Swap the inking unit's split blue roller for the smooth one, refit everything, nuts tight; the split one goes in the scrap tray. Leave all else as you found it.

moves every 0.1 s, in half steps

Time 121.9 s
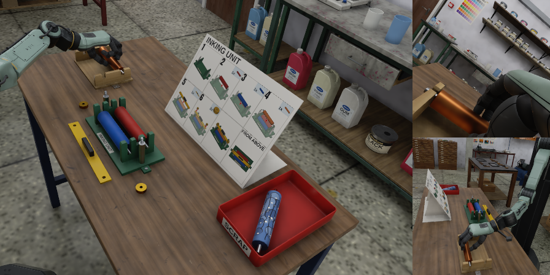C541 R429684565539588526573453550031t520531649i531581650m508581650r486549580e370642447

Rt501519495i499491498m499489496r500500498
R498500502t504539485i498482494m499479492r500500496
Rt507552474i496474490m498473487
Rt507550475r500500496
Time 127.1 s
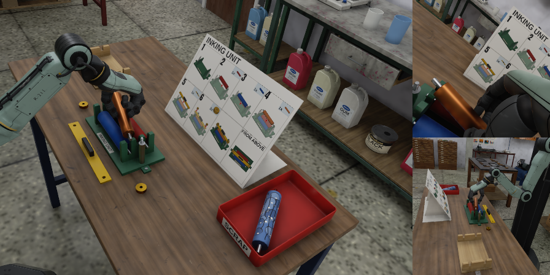C541 R459669464501600499584500555024t528534648i530579650m508574648r486552568e375657404

R500484500
hold
hold
hold
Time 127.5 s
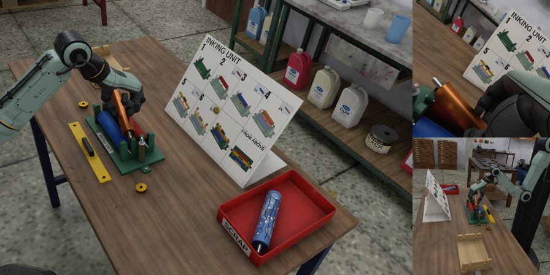C541 R459667464501600499584500555024t528534648i529579650m508574648r486552568e376657404

R500496500496492497500
R500494500495484497500
R500494500493482496500
R502494498493482496500
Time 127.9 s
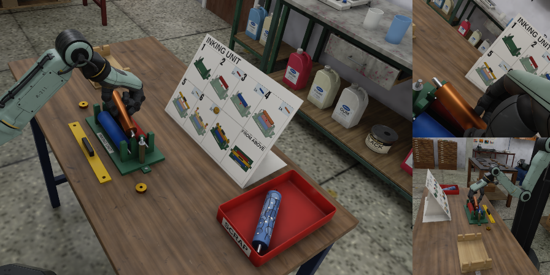C541 R459667464503600496578500562024t528534648i529579650m508574648r486552568e377656404

R502496498493482496500
R500496498495484497500
R500496500496490499500
hold
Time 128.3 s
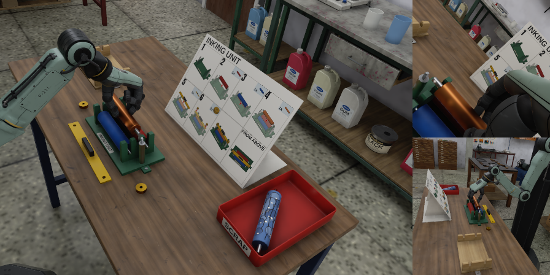C541 R460667464506599491570502571024t528534648i529579650m508574648r486552568e378656405

R500496500
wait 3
R498496500
hold
hold
R500502498
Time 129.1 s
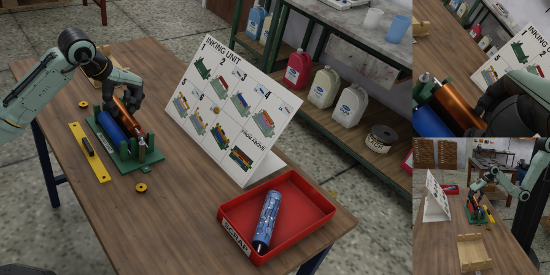C541 R459666464506599491570502571024t528534648i529579650m508574648r486552568e378656405

R500508498502498500500
R500512498
R498512498
R498506500
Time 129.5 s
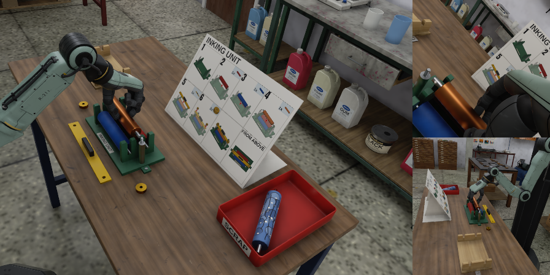C541 R460669464506600492570502571024t528534648i529579650m508574648r486552568e377656404

hold
hold
hold
R498506500
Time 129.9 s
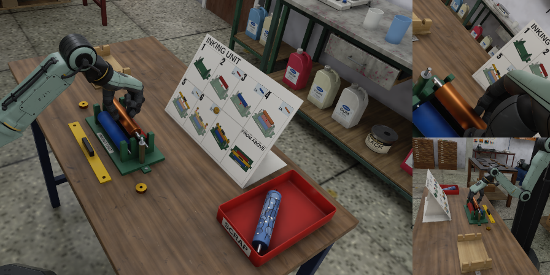C541 R460670464506600492570501572024t528534648i529579650m508574648r486552568e377656404

R498514500500498500500
R498518500
R500516500
R500516500
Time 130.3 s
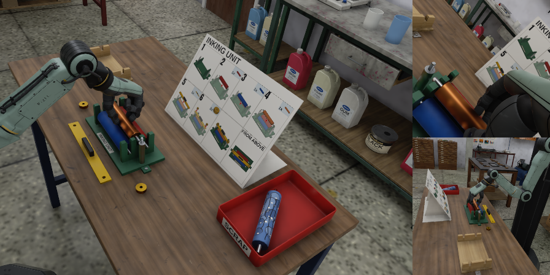C541 R460674464506600492569502572024t528534648i529579650m508574648r486552568e375657403

R500514500
R500508500t500550475m499477488
hold
hold
